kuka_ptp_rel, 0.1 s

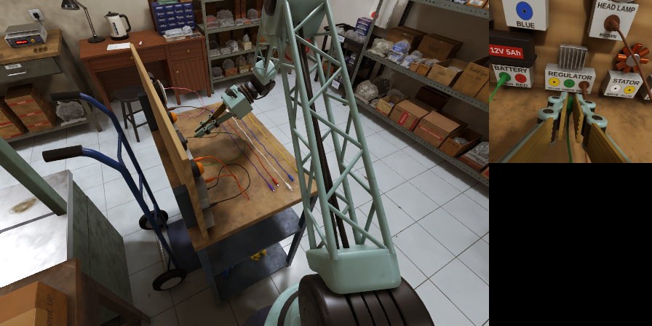R joints 21 58 90 59 74 32, 849 -21 948, 5 86 -50, 100 -5 0, 10. Torso joints 155. Camera 51 174 1585, 61 -31 -73, -46 -89 0

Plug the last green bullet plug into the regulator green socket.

PTP_REL {A1 -0.77, A2 0.43, A3 -0.12, A4 0.05, A5 -0.29, A6 -0.08}
GRIP(0.4)
